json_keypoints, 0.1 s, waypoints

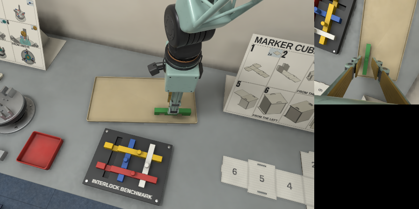R 809 175 80, 0 0 -100, 99 -11 0, 38. Base. Camera 469 284 688, 49 -8 -87, -10 -99 3
{"arm": {"points": [809.0, 174.6, 199.5, 780.2, 177.8, 79.5, 837.9, 171.6, 79.5]}, "base": [0.0, 0.0, 0.000]}

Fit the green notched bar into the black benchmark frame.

{"arm": {"points": [809.3, 174.4, 170.4, 780.4, 177.9, 50.4, 838.1, 171.6, 50.4]}, "base": [-0.1, -0.1, 0.000]}
